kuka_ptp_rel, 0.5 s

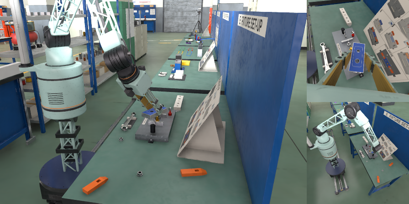R joints 146 55 90 -134 -56 -137, -533 -625 144, 45 -41 -79, -67 -75 0, 55. Torso joints 220. Base. Camera -1640 -615 586, 94 -1 -35, -1 -100 0

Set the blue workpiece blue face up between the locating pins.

PTP_REL {A1 -4.82, A2 1.92, A3 -4.32, A4 -9.09, A5 -7.40, A6 -5.72}
GRIP(47.3)
